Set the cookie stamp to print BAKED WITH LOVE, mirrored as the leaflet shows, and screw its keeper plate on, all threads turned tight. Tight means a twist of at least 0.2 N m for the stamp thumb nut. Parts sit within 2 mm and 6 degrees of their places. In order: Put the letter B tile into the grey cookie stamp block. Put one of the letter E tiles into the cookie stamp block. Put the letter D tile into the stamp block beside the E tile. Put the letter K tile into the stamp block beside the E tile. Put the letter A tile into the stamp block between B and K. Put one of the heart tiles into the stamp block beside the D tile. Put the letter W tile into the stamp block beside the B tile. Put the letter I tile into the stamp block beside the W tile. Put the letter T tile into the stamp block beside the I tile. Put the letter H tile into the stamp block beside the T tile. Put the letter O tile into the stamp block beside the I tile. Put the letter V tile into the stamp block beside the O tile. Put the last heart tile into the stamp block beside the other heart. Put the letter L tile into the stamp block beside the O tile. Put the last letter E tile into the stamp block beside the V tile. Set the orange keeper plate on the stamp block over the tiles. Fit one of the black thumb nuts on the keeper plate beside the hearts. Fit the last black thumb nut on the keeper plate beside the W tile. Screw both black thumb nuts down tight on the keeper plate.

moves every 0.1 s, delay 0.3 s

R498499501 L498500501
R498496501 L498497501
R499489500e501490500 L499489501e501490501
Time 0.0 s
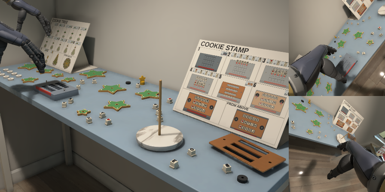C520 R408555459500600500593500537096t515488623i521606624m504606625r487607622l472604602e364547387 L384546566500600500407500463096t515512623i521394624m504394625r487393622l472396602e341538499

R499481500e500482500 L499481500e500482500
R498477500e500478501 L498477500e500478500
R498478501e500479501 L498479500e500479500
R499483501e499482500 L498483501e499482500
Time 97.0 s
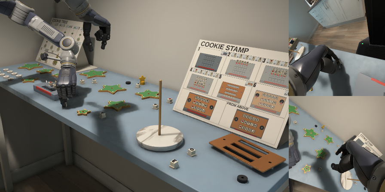C520 R457550523502600500574499568021t515522625i515572625m507543574r490540566l478540559e440480425 L414612546500600500498500600004t515467625i515439626m507456574r490460566l479461560e358531610

R542500458500503500500e476504485 L498495501t501483494i502517494m500500497r500500497l501499497
R541499458500503500500e481504488 L498488501t502483494m500500497r500500497
R541499457499503499500e488509492 L499481500m500500497r500500497l500500498
R541499457499503499500e493512494 L499473500500499499500m500500497r500500497l500500498
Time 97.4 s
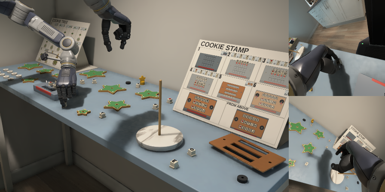C520 R476548504501600500577499564021t515522625i515572625m507543574r490540566l478540559e426482414 L414612546499600500498500600002t515466624i516440625m507456571r490460563l479461557e358530610

R542499457500503500500e499514497 L497468502500496500500
R542499458500503500500 L493472513501482499500m500500497r500499497l500499498
R540499459499503499500 L488481523502468499500e466476527
R537499462499503499500 L485490526502464499500m500500497l500499498e466472525
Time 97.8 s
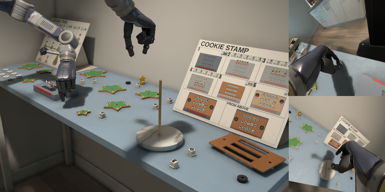C520 R495548485501600500580500560021t515522625i515572625m507543574r490540566l478540559e422487412 L414603546500600500496500600002t515465624i516440625m507456568r490460560l479460554e357524614

R535499464 L485496525501464499500r500499499e472471519
R533502466500502500500 L486499523501466499500e474481513
R531507468500503500500 L487500521501468500500m500499499e470499509
R528512470 L488500520501468500500r499499499e462519505
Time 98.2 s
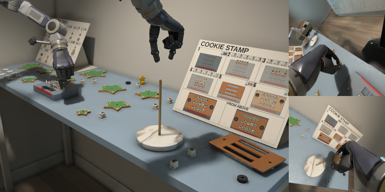C520 R513548468500600500583500556021t515522625i515572625m507543574r490540566l478540559e426493413 L410596556501600503453498588002t515465624i516440625m507456564r490459557l478459552e343512625

R522527477499502499500 L487500523502464500500e452538498
R515543484 L486499528503460500500e448548489
R507554491 L486499530503457500500e454549481
R501559497 L486499531503457501500e466544477
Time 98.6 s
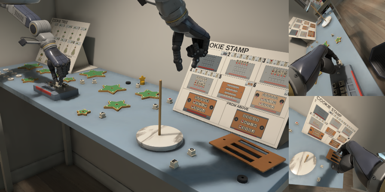C520 R527553454500600500584500554021t515522625i515572625m507543574r490540566l478540559e432500416 L404596565499600505417497555003t515465624i516440625m507455563r490458556l478459551e326519627

R499560500 L486500530503457502500e477538476
R499560500 L485501530503457502500e487533477
R499557500 L485502530502459503500e495529478
R499553501 L486503528502461503500e501525480
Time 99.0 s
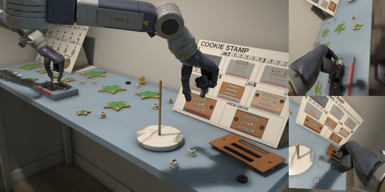C520 R530577451500600500585500553021t515522625i515572625m507543574r490540566l478540559e434515420 L398595578495600506400495495003t515465624i516440625m507455563r490458556l478459551e309538618

R499543501 L488508521502471503500
R498533500 L492514513501482502500
R498517500 L495511506501491501500
R498505500
